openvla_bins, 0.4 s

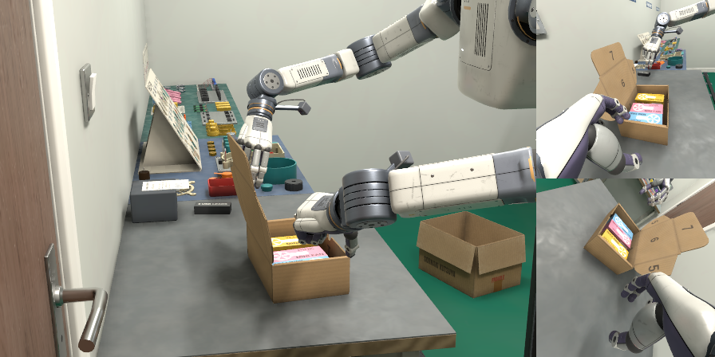R -33 -3 1617, -24 93 27, 5 29 -96, 57, tips 15 11 124, 24 83 125, 7 83 125, -10 40 65, -22 39 59. L 106 101 1157, 18 65 74, 73 42 -54, 57, tips 14 -11 124, 23 -82 126, 6 -83 125, -10 -40 67, -21 -39 60. Base. Camera 582, -2 -96 -28

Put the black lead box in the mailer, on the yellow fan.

75 113 199 128 148 133 159 128 127 128 128 128 128 128 128 128 128 129 128 128 128 128 128 128 128 128 128 128 152 128 128 128 128 128 128 128 128 128 128 128 128 128 128 128 128 128 128
